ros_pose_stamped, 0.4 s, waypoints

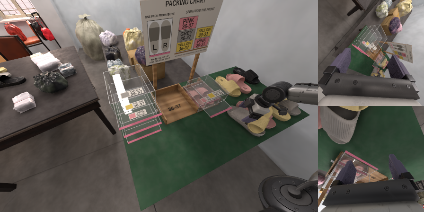R 225 -618 167, 14 4 -99, -64 76 -6, 84. L 505 168 654, 55 -33 -76, 30 -77 56, 94. Base. Head -36 52. Camera 221 -44 660, 50 -36 -79, -59 -81 0
right_pose: {position: {x: 0.2248, y: -0.6178, z: 0.1668}, orientation: {x: -0.344, y: 0.936, z: -0.006, w: 0.073}}
right_gripper: {position: 0.0839}
left_pose: {position: {x: 0.5048, y: 0.1682, z: 0.6543}, orientation: {x: 0.909, y: 0.233, z: 0.242, w: 0.245}}
left_gripper: {position: 0.0940}
base: {forward: 0.0000, left: 0.0000, turn_left: 0.000}
head: {pan: -0.628, tilt: 0.906}

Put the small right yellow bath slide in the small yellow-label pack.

right_pose: {position: {x: 0.1686, y: -0.7054, z: 0.1773}, orientation: {x: -0.561, y: 0.825, z: -0.059, w: -0.008}}
left_pose: {position: {x: 0.5047, y: 0.1682, z: 0.6542}, orientation: {x: 0.910, y: 0.233, z: 0.242, w: 0.245}}
head: {pan: -0.628, tilt: 0.909}
